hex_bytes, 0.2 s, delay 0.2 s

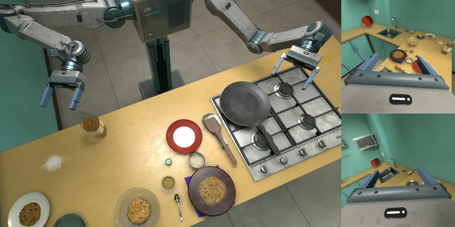R -400 618 315, -18 7 -98, -96 19 19, 110. L 428 704 451, -54 33 -77, -80 7 59, 110. Camera 1167, -4 91 41, 100 4 0

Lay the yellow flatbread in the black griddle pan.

7FF8038048008008000007A7772A9F8C97CE711000
